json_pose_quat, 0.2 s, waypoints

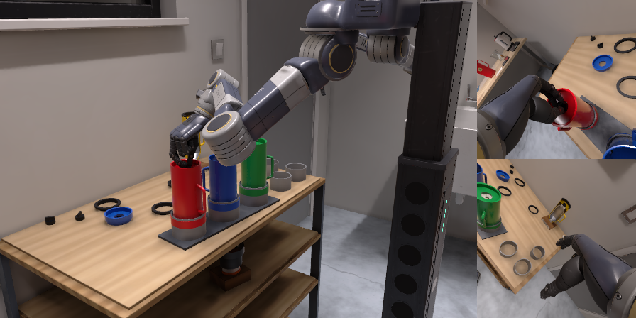R 394 -309 348, -2 -2 -100, 93 37 -2, 96, tips 15 -12 123, 24 106 124, 6 107 125, -10 40 66, -22 40 59. L 446 313 236, -1 1 -100, -47 -88 -1, 5, tips 15 -35 124, 24 -58 126, 7 -53 122, -10 -42 56, -22 -41 51. Base. Camera -345 1141 615, 56 -77 -31, -81 -59 -1
{"right": {"position": [0.394, -0.309, 0.348], "rotation": [0.002, -0.559, -0.829, 0.012], "gripper": 0.096, "thumb": [0.015, -0.012, 0.123], "index": [0.024, 0.106, 0.124], "middle": [0.006, 0.107, 0.125], "ring": [-0.010, 0.040, 0.066], "little": [-0.022, 0.040, 0.059]}, "left": {"position": [0.446, 0.313, 0.236], "rotation": [0.005, -0.970, 0.242, 0.006], "gripper": 0.005, "thumb": [0.015, -0.035, 0.124], "index": [0.024, -0.058, 0.126], "middle": [0.007, -0.053, 0.122], "ring": [-0.010, -0.042, 0.056], "little": [-0.022, -0.041, 0.051]}, "base": [0.000, 0.000, 0.000]}

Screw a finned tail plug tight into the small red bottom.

{"right": {"thumb": [0.014, -0.012, 0.123], "index": [0.025, 0.106, 0.124]}, "left": {"position": [0.446, 0.313, 0.235], "rotation": [0.005, -0.970, 0.243, 0.008], "gripper": 0.000, "thumb": [0.023, -0.085, 0.091], "index": [0.019, -0.032, 0.112], "middle": [0.004, -0.036, 0.111], "ring": [-0.011, -0.043, 0.056], "little": [-0.021, -0.041, 0.051]}}
